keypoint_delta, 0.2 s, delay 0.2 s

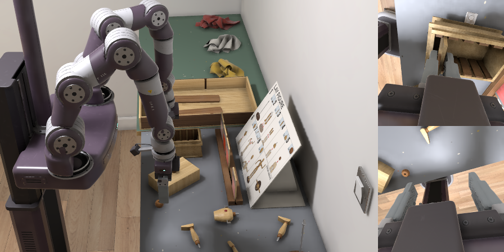R -90 1109 1308, 0 100 0, -5 0 -100, 94. L -105 1221 1773, 0 100 0, 100 0 7, 15. Base. Camera 2114, -1 56 83, 100 2 0

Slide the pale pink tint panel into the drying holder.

R500500500 L504468501 B500500500
